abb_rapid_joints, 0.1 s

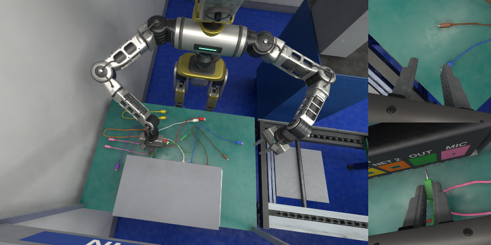R joints 76 45 -106 100 43 -55 75, 520 -199 53, 50 0 -86, 2 -100 0, 11. L joints 60 73 -59 106 91 -77 -25, 444 314 191, 19 -28 -94, -82 -57 0, 34. Torso joints 455. Base. Camera 667 -42 971, -35 -1 -94, -14 99 4
T_ROB_R: MoveAbsJ [76.4,44.8,-106.0,100.2,42.8,-54.9,74.8], vmax, fine, tool0;
T_ROB_R: g_MoveTo 10.7;
T_ROB_L: MoveAbsJ [60.0,72.7,-58.6,105.8,91.0,-76.7,-25.3], vmax, fine, tool0;
T_ROB_L: g_MoveTo 33.9;
Set_torso [455.4];
Set_base [0.0,0.0,0.0];

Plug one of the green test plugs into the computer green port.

T_ROB_R: MoveAbsJ [76.8,44.0,-105.9,98.6,45.3,-54.6,73.1], vmax, fine, tool0;
T_ROB_R: g_MoveTo 0.0;
T_ROB_L: MoveAbsJ [60.0,72.6,-58.6,105.8,91.0,-76.7,-25.4], vmax, fine, tool0;
